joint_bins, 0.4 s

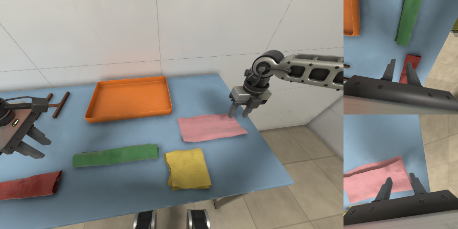R joints 92 52 -104 96 -89 76 -140, 463 -260 52, -1 2 -100, 7 -100 -2, 47. L joints 111 94 -111 133 -91 91 -42, 286 353 115, 0 -1 -100, -99 -15 0, 29. Torso joints 352. Base. Head 0 49. Camera 118 0 442, 66 0 -75, 0 -100 0

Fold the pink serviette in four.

125 129 127 128 127 125 114 110 145 156 117 124 120 140 99 68 128 128 128 128 128 128
